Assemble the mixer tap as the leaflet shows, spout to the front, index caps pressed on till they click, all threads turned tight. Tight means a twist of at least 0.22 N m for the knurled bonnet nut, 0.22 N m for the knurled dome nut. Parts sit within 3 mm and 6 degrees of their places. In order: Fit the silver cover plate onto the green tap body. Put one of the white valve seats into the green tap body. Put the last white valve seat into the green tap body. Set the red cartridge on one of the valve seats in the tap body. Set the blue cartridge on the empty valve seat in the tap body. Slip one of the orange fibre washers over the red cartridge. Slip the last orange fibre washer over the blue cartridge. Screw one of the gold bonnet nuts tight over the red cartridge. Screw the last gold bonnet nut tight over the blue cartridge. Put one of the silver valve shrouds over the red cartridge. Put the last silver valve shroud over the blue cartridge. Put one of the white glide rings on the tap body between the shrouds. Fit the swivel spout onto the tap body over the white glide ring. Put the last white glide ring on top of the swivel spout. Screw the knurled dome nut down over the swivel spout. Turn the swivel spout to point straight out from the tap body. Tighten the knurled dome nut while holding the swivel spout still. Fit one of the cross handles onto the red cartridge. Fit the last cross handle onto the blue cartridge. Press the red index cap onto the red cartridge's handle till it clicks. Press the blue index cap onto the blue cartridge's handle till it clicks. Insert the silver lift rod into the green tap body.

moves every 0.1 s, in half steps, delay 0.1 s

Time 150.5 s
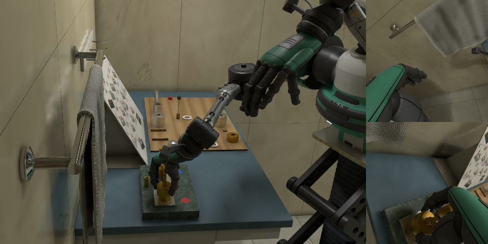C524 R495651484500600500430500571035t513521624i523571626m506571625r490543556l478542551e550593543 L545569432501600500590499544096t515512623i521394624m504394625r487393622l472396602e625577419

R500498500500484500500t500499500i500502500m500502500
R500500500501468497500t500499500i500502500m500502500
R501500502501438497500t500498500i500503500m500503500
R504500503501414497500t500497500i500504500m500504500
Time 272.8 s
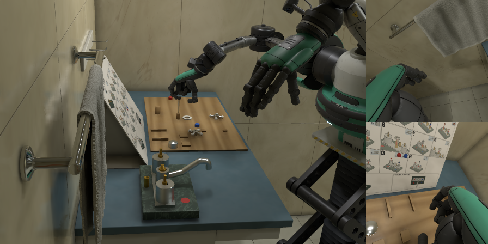C524 R506631600496600493421501562029t516516607i516578608m506543575r490540566l478539559e585581652 L545569432501600500590499544096t515512623i521394624m504394625r487393622l472396602e624577419

R516500612493502508500e612500520
R518500611493502508500e602504509
R517504609493502508500e592504502
R516522603495502507500e579502498
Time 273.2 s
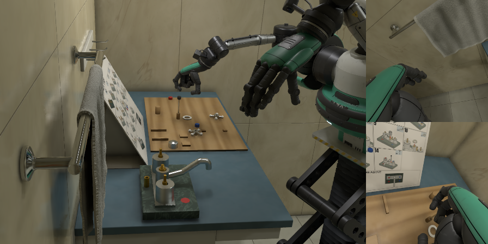C524 R509631623491599488422501562029t516516607i516578608m506543575r490540566l478539559e608581656 L545569432501600500590499544096t515512623i521394624m504394625r487393622l472396602e625577419

R512542590495502507500e556502495
R510568562e530504497
R506580535e506506499
R502590514e492510502
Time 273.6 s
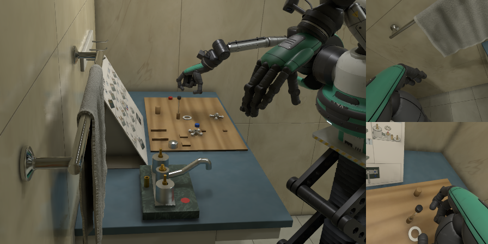C524 R512639641487598484423500563029t516516607i516578608m506543575r490540566l478539559e620581656 L545569432501600500590499544096t515512623i521394624m504394625r487393622l472396602e625577419

R502586504
R502568499
R502546499
R500522500
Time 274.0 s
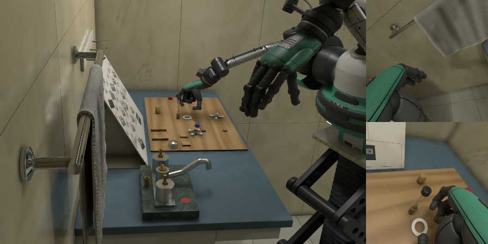C524 R512657643487598484422500563029t516516607i516578608m506543575r490540566l478539559e617583656 L545569432501600500590499544096t515512623i521394624m504394625r487393622l472396602e625577419

R500506500
hold
hold
R500510500
R499520503
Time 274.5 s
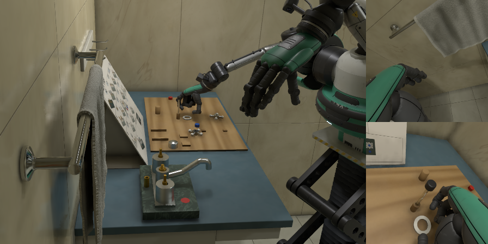C524 R512660643487598484423500563029t516516607i516578608m506543575r490540566l478539559e616584656 L545569432501600500590499544096t515512623i521394624m504394625r487393622l472396602e625577419

R499528503
R499528503
R500526500498500501500
R500520500
